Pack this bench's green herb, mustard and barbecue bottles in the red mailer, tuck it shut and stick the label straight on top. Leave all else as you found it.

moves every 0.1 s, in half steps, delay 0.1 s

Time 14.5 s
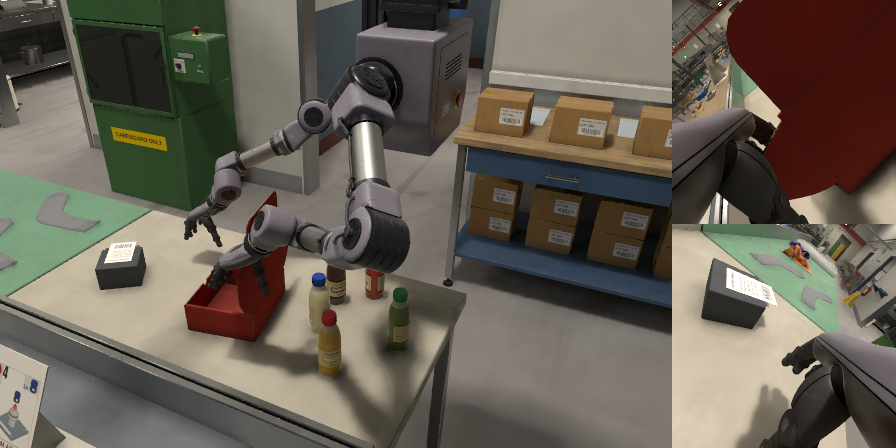C529 R397715620500600500411500545096t515488623i526605624m505606625r484606622l460602603e485620627 L445688522500600500589500455096t515512623i526395624m505394625r484394622l460398603e515615449

hold
R493496502499500504500t500503501i500497501m500496500r500496500l501497501 L499494499499500504500
R481488507498498511500t500507501i499493501m500493500r501493500l501495503 L497486500498500509500
R458472516498496523500t500510501i499490501m500490500r501490500l502493503 L494474500495500517500
R438454530499494537500t500511500i499490500m500489500r501490500l501494503 L490458499490500529500
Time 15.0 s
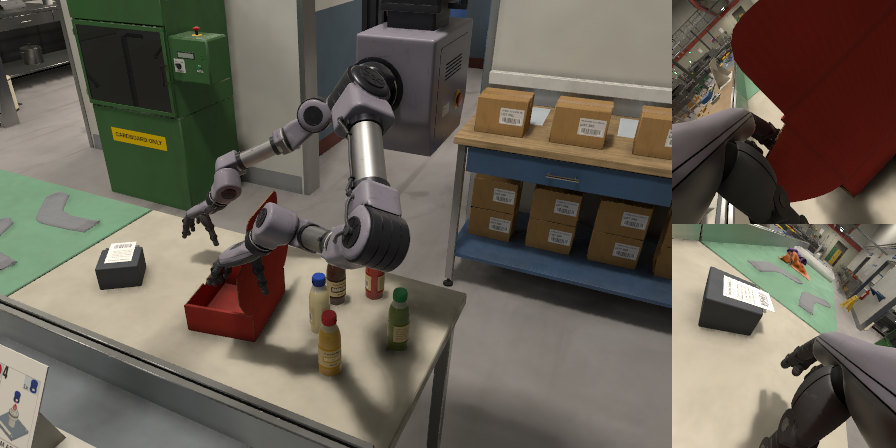C529 R393713621494600499410495544093t515493624i525600626m505601625r484601622l461598605e485619627 L444686521495600499589504455096t515512623i526395624m505394625r484394622l460398603e515614449

R427440545498492547500t500511500i499490500m500489500r501489500l501495502 L486448498486500536500
R429434557498494547500t500511500i499490500m500489500r501489500l501495502 L484446497485500538500
R443438554499494540500t500511500i499489500m500489500r501489500l502493502 L487460491484500529500
R458448543499496531500t500511500i499490500m500489500r501489500l502491502e494486513 L488480481481500518500
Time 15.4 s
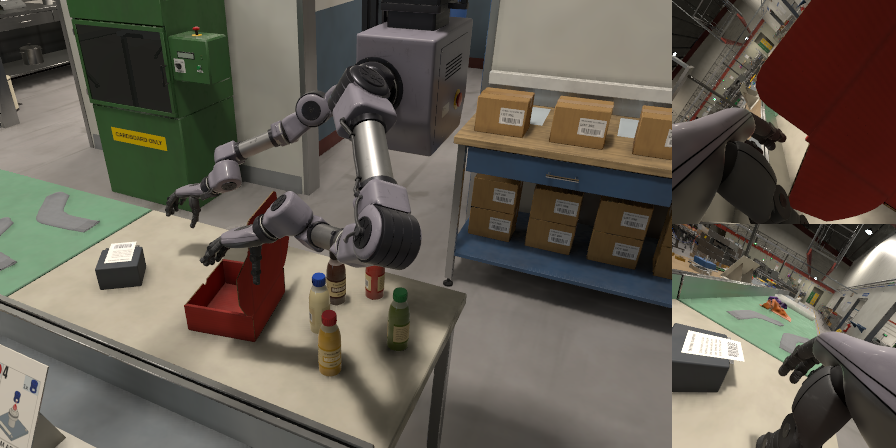C529 R378699632463593498415467540066t515506624i524587626m505588625r486587622l463591608e484617632 L440675521470595489586522454096t515512623i526395624m505394625r484394622l460398603e520614449

R471458538500498527500t500511500i499490500m500489500r501489500l502489501e492480500 L487496475479500511500
R475460539501498523500t500503500i500499500m500499500r500495500l502491500e495490493 L490500475479500508500
R479464532501498520500t500498500i500499500m500499500r500499500e498498487 L489502476482502505500
R486468528502498515500t500499500i500497500m500498500r500498500l500501500e498498482 L488508478483504501500
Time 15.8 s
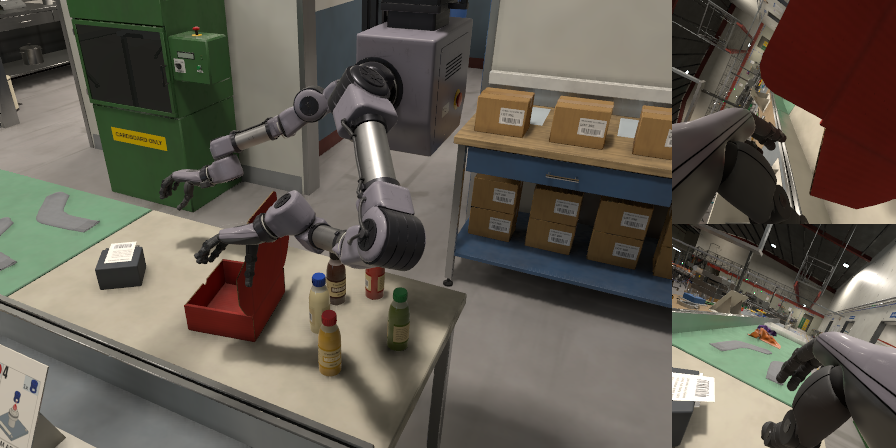C529 R371690640446584497421451537048t515516624i523578626m505578625r487577622l465579609e483613634 L437673515462590476584522450096t515512623i526395624m505394625r484394622l460398603e522615450

R488470522501498514500t500504500i500495500m500495500r500497500l500499500e500502482 L488510478483504498500
R488472525502500515500t500505500i500495500m500495500l501496500 L491510481483502495500
R490474523504500514500t500505500 L491510481483502495500
R490474523502500513500t500509499i500494499m500497500 L488510481483504498500
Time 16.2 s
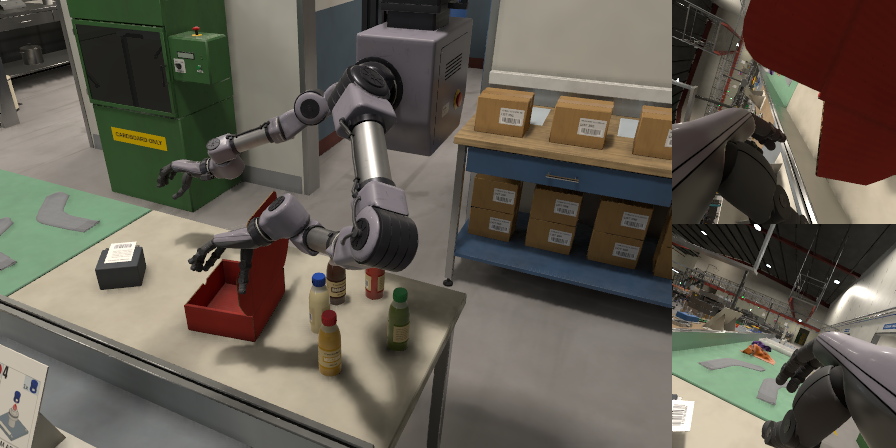C529 R368683646437578496426442535041t515518624i523574626m505574625r487574622l466576609e483615631 L435675510463587466583514446096t515512623i526395624m505394625r484394622l460398603e519615450

R490472523501498514500t499500500i500500499m500499500 L485506484483506498500
R496474531501498514500t499500500i500501500 L481504491484508497500
R499474531502498515500t500497500m500501500e532550515 L476500497486510495500e472502499
R496470531502498515500e527536530 L473498497487512496500e476506503
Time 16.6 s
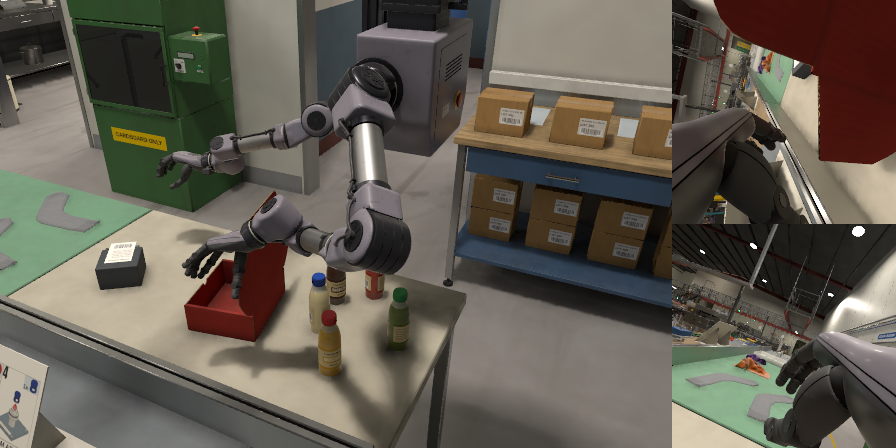C529 R366678651430572496431436534037t515521624i523573625m505572625r487574622l466575609e487623630 L431677507463583458580505440096t515512623i526395624m505394625r484394622l460398603e516616450

R497464533502496515500e520522540 L476498500488512495500e480506504
R499468531502494515500e515512549 L472498499487512494500e476510505
R503452551504492522500e518508567 L448484512485520492500
R510434579507490531500e517500583 L424466534487530491500
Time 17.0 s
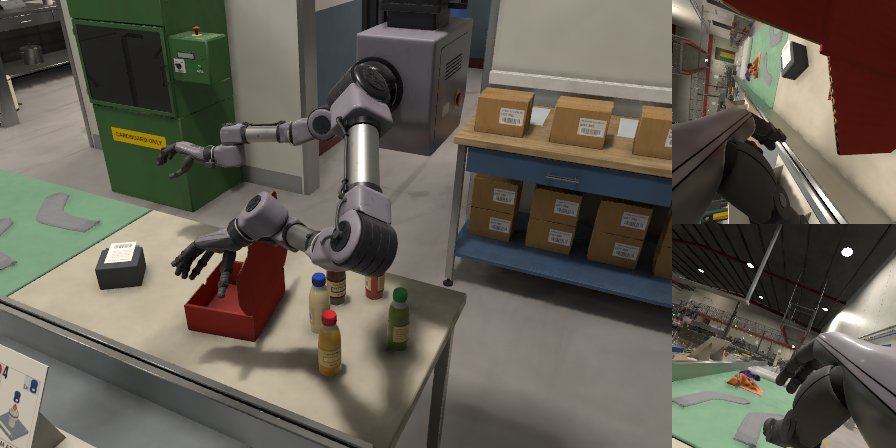C529 R365670658423564496438427530039t515520624i523573626m505573625r487574622l466575609e492628638 L425676507462580453574495433096t515512623i526395624m505394625r484394622l460398603e510618451

R523424597510488533500e522502580 L413448548492534490500e407500510
R536426600510488533500e529504572 L416436557498534490500e413508521
R550438594511486529500e536510565 L430430563505530488500e421514528
R561444593514484526500 L440428570513528485500
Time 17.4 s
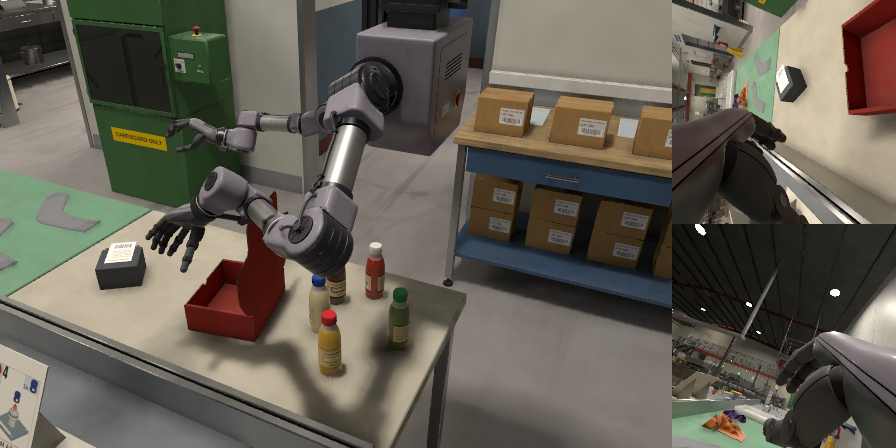C529 R371655678411545494455413520039t515520624i523573626m505573625r487574622l466575609e497629654 L406664518457581459554487417096t515512623i526395624m505394625r484394622l460398603e492619454

R572448590518482522500 L451424577520528483500
R582454585519480517500 L465422584525526482500
R589462578520478513500 L479424589529528480500
R596466573522478509500 L486424596531530477500
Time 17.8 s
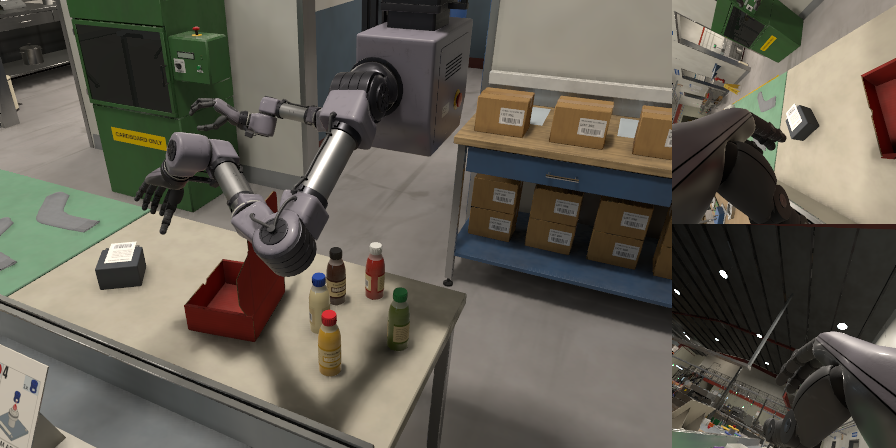C529 R387643696406533486467406501039t515520624i523573626m505573625r487574622l466575609e508633667 L398648536463591481535495406096t515512623i526395624m505394625r484394622l460398603e476625463

R604470564524476503500 L492424598533532476500
R608478557525476499500 L498424601536534476500
R610482548525474493500 L502426596537532474500
R614486541526474489500 L503428592537532471500
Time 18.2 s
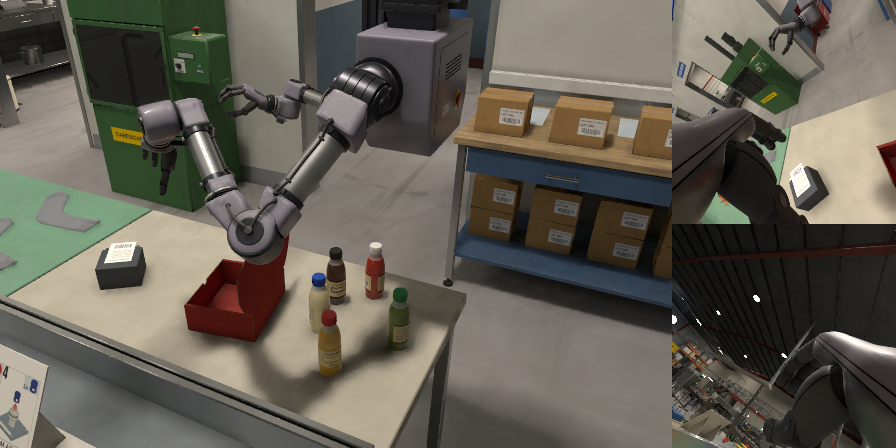C529 R410637708409535477470407478039t515520624i523573626m505573625r487574622l466575609e523635679 L397632559479597512511515402096t515512623i526395624m505394625r484394622l460398603e461632482

R618490537527474482500 L505428590535532470500
R616494530527474479500 L504430582534528471500
R617496522527474473500 L503446562527522476500
R620498520528476469500 L503466541518514484500
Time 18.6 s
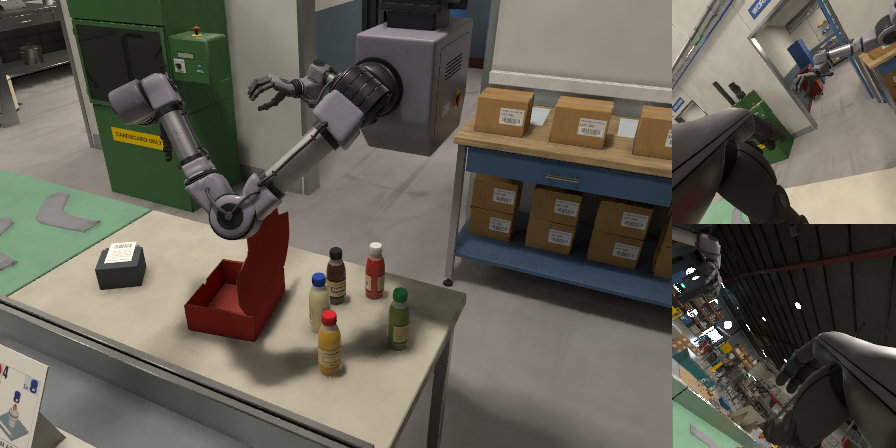C529 R436636715421553470464419454039t515520624i523573626m505573625r487574622l466575609e540633690 L400616578506592538495539408096t515512623i526395624m505394625r484394622l460398603e448632503

R618500515529478465500 L504482520510506492500
R620500514528478460500
R617498508526480459500
R619498508529482456500 L499502499500500500500
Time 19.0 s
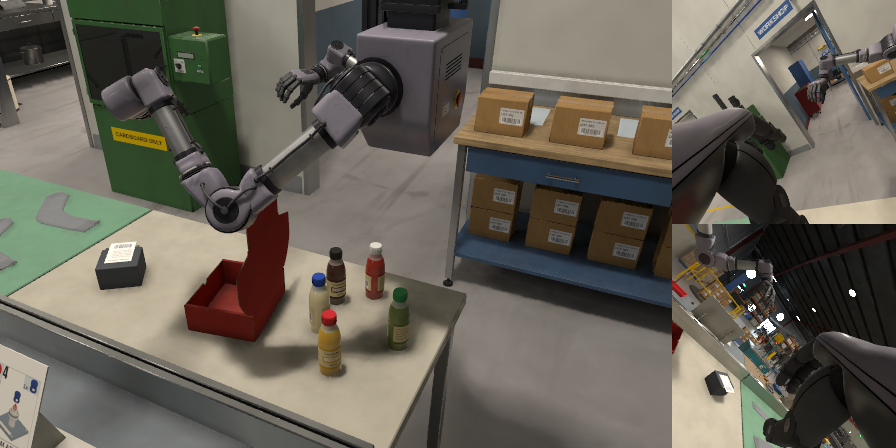C529 R462637717443578472454442432039t515520624i523573626m505573625r487574622l466575609e557626698 L401613582512589543493544411096t515512623i526395624m505394625r484394622l460398603e445631509

R617496508530484452500
R611492506529486450500 L499500501
R605488503527488452500
R599488504527490455500
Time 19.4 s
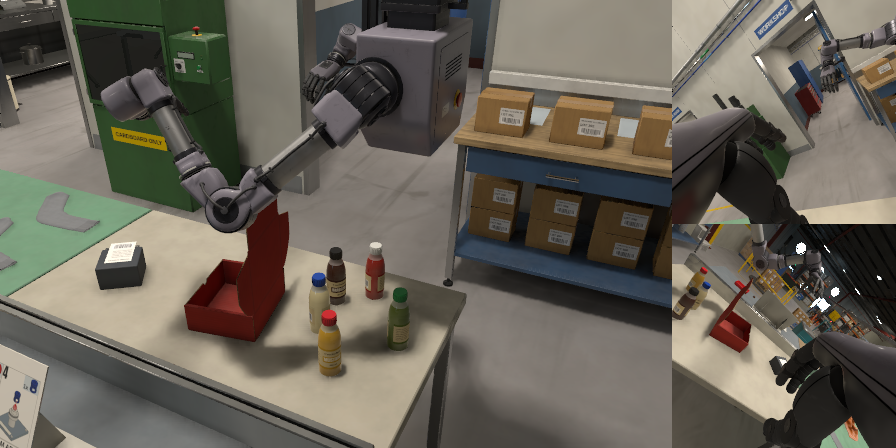C529 R488636718476596487448476418039t515520624i523573626m505573625r487574622l466575609e573616704 L400613582513589543493544411096t515512623i526395624m505394625r484394622l460398603e445631509

R575490503521492465500
R544492502512496478500
R523496502506498487500
R510498501
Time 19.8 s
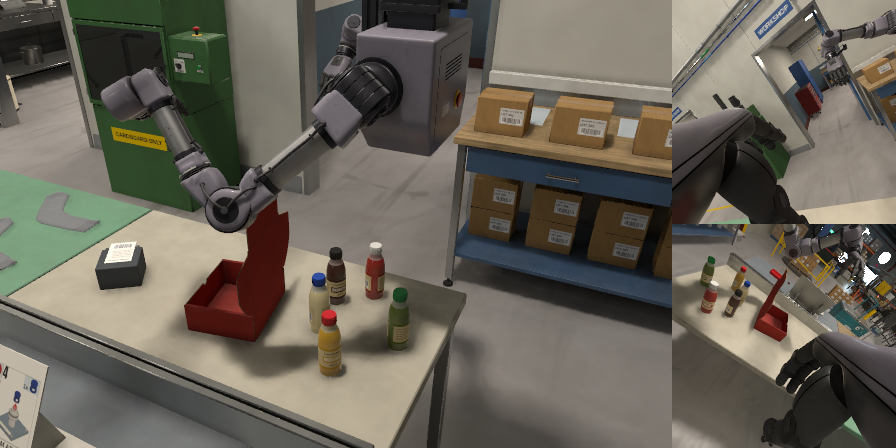C529 R503635719499600500449499414039t515520624i523573626m505573625r487574622l466575609e581606706 L400613582513589543493544411096t515512623i526395624m505394625r484394622l460398603e445631509

hold
hold
hold
B499500502
B498499507
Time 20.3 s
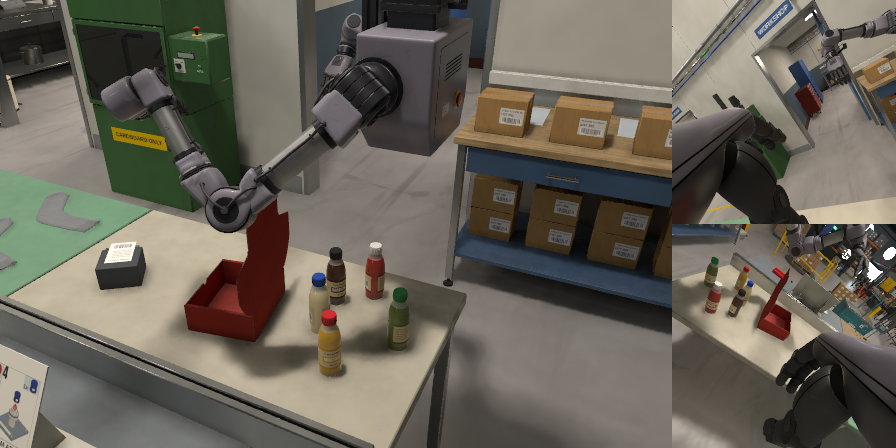C529 R503634719500600500450500414039t515520624i523573626m505573625r487574622l466575609e582606706 L400613582512589543493544411096t515512623i526395624m505394625r484394622l460398603e445631509

B497497513
B495496520
B493495525
B491494531
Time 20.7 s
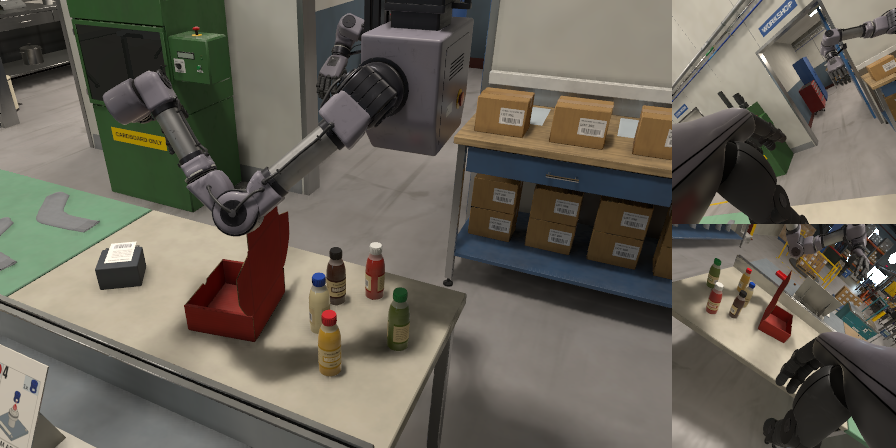C529 R499634717500600500454500411039t515520624i523573626m505573625r487574622l466575609e578606708 L402613576510589544497544410096t515512623i526395624m505394625r484394622l460398603e449631506

B490493537
B489492542
B487491548
B486490553
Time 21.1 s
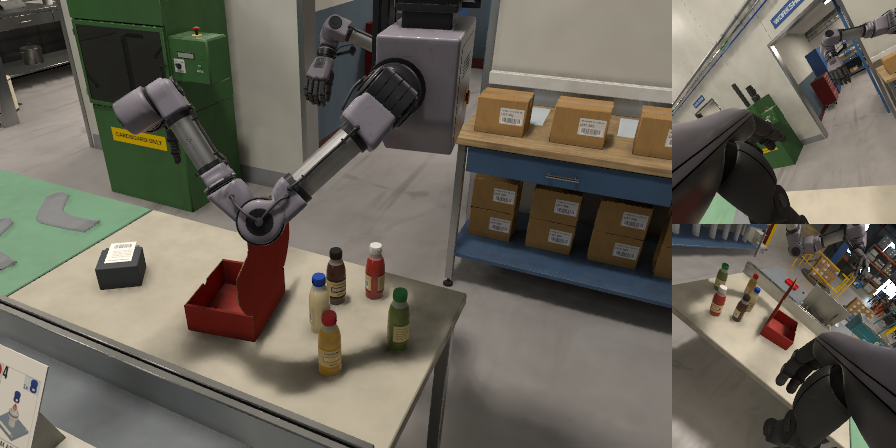C529 R488634712500600500464500407039t515520624i523573626m505573625r487574622l466575609e569606711 L408613560505589545508544411096t515512623i526395624m505394625r484394622l460398603e462631496

B484489557
B483487562
B483487565
B482486569
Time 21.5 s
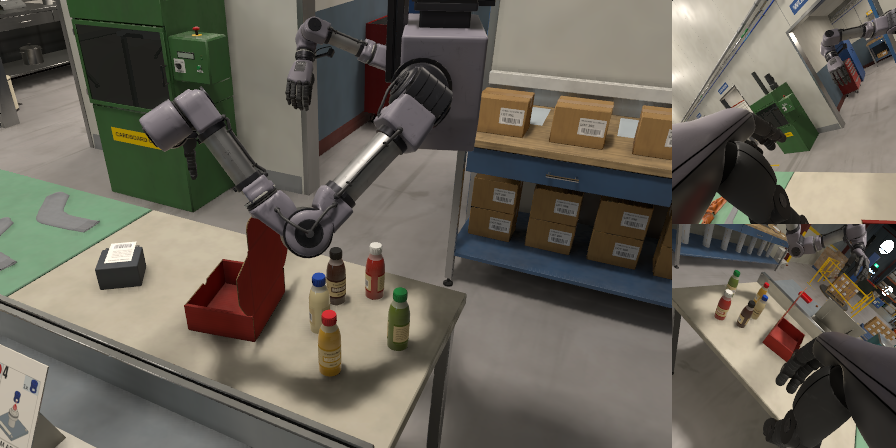C529 R472635701500600500482500402039t515520624i523573626m505573625r487574622l466575609e553606715 L421613538497589545524544414096t515512623i526395624m505394625r484394622l460398603e484631485

B481485573
B480485576
B479485578
B478484582
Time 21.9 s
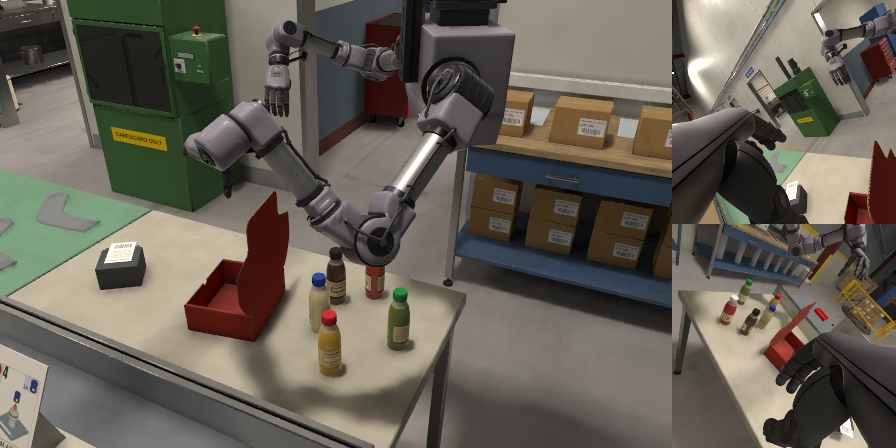C529 R456634684500600500504500400039t515520624i523573626m505573625r487574622l466575609e532606715 L442613514487589543542544421096t515512623i526395624m505394625r484394622l460398603e515631476

B478483584
B478482584
B478482584
B477482586
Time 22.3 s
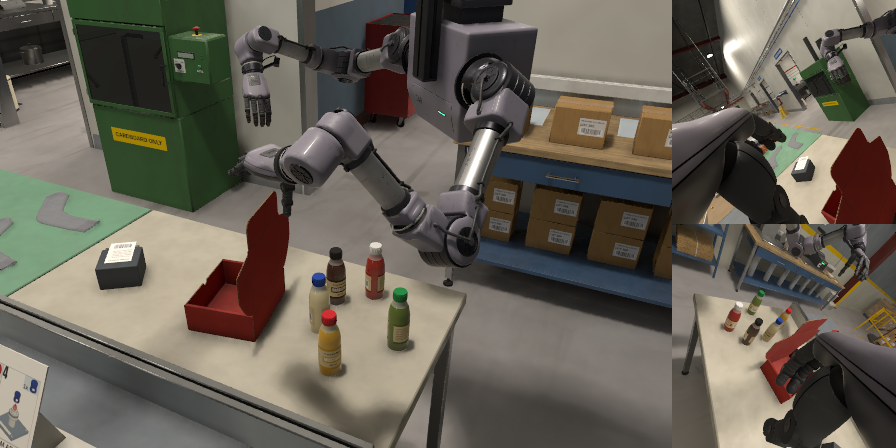C529 R442634661500600500529500404039t515520624i523573626m505573625r487574622l466575609e508606710 L472613493477589539561544434096t515512623i526395624m505394625r484394622l460398603e551631475

B478483585
B478483584
L500500500 B478483585
B478483582
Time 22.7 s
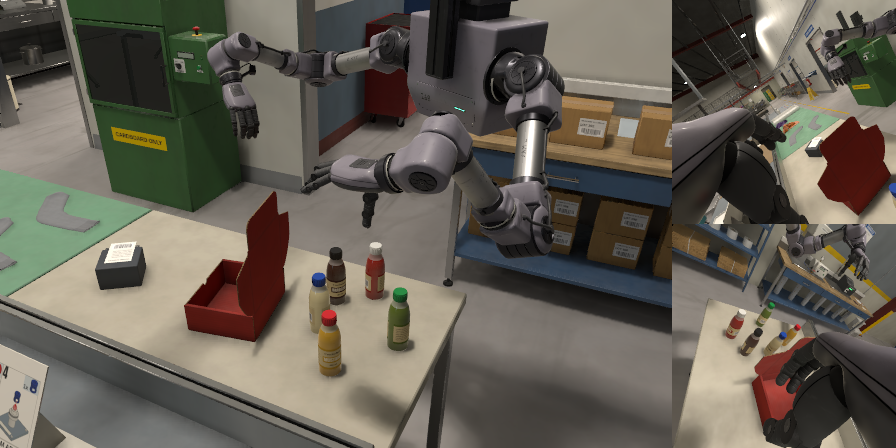C529 R435634635500600500553500415039t515520624i523573626m505573625r487574622l466575609e486606699 L507613479467589531576544452096t515512623i526395624m505394625r484394622l460398603e588631483

B479484580
B479484580
B480484577
B480485574
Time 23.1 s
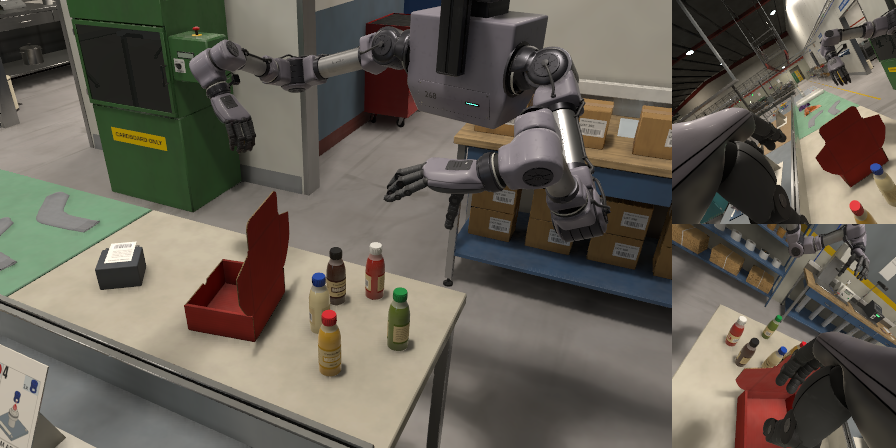C529 R435635609500600501572500430039t515520624i523573626m505573625r487574622l466575609e468606684 L542613476461589523585544472096t515512623i526395624m505394625r484394622l460398603e621631499

B481486572
B483487567
B484487563
B484488560
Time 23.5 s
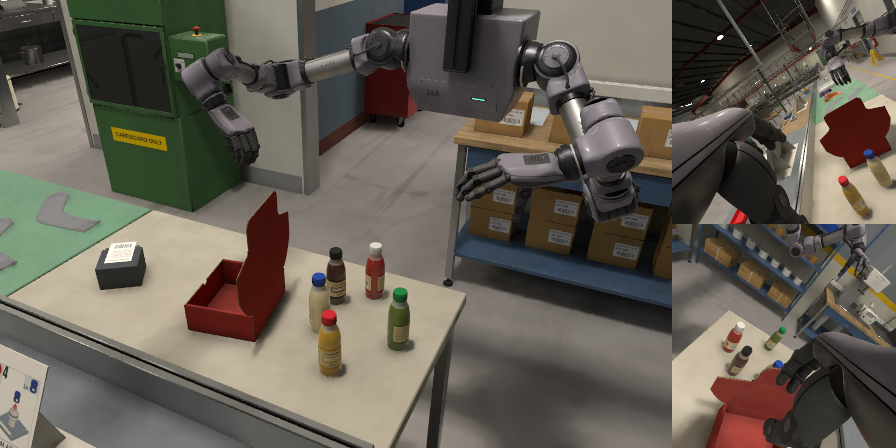C529 R439634587500600501585500447039t515520624i523573626m505573625r487574622l466575609e456606667 L572613480457589514589544490096t515512623i526395624m505394625r484394622l460398603e645631519

B485489554
B486491549
B488492544
B490492540
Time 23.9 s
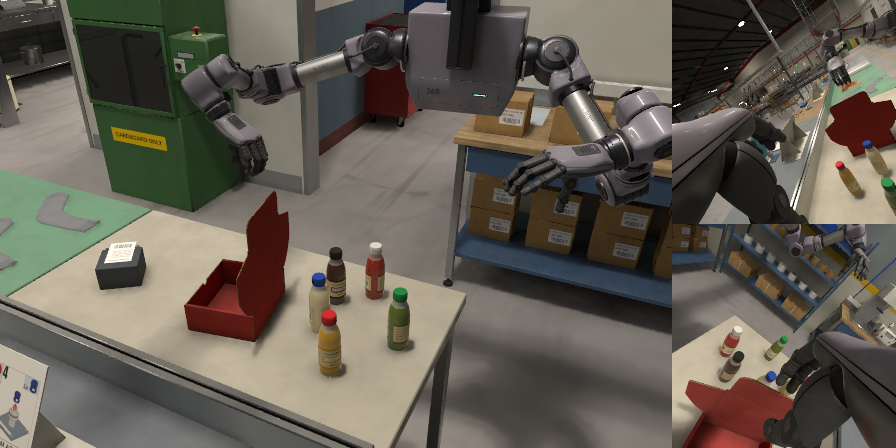C529 R446634572500600500592500461039t515520624i523573626m505573625r487574622l466575609e449606652 L594613487455589507589544505096t515512623i526395624m505394625r484394622l460398603e660631539

B491493535
B492495529
B494496522
B495497517
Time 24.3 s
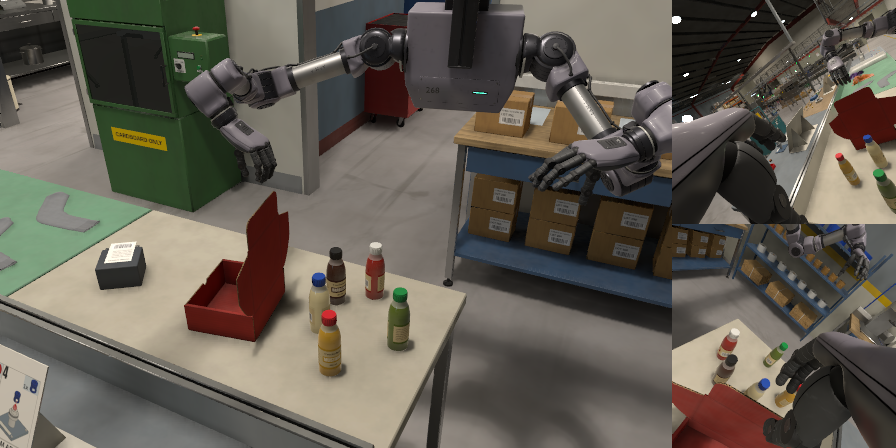C529 R451635562500600500596500470039t515520624i523573626m505573625r487574622l466575609e446606642 L607613493455589502589544514096t515512623i526395624m505394625r484394622l460398603e668631552

B497498510
hold
hold
hold
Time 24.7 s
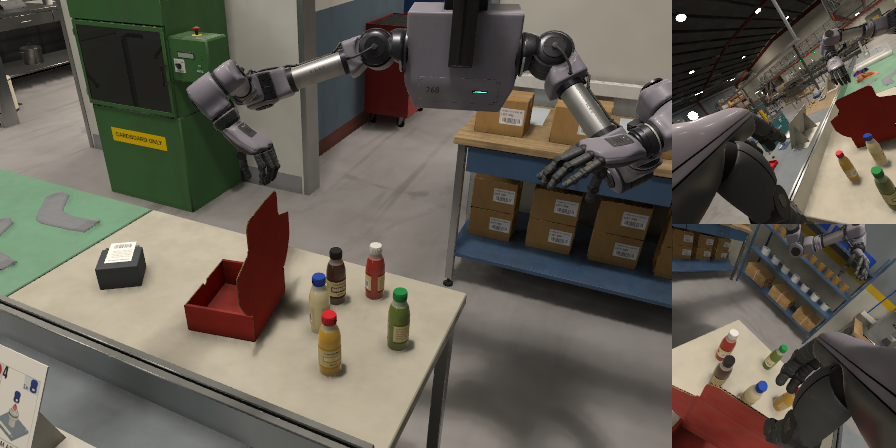C529 R452634560500600500596500473039t515520624i523573626m505573625r487574622l466575609e445606639 L610613495455589501588544516096t515512623i526395624m505394625r484394622l460398603e671631556

hold
R500508497
R501520493
R504532487
